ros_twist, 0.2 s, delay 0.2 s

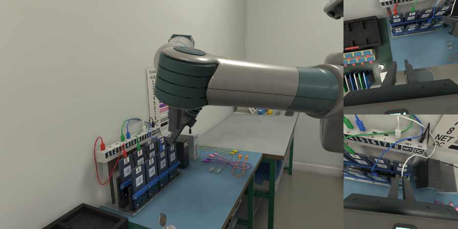R 731 -9 195, 57 2 -82, 5 -100 0, 12. L 555 261 349, 14 0 -99, 0 -100 0, 27. Base. Camera 152 966 566, 49 -84 -21, -87 -49 -5

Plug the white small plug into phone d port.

right_twist: {linear: {x: -0.006, y: 0.000, z: 0.004}, angular: {x: 0.00, y: 0.00, z: 0.00}}
right_gripper: {position: 0.023}
left_twist: {linear: {x: -0.002, y: 0.000, z: 0.001}, angular: {x: 0.00, y: 0.00, z: 0.00}}
left_gripper: {position: 0.027}
cmd_vel: {linear: {x: 0.000, y: 0.000}, angular: {z: 0.00}}
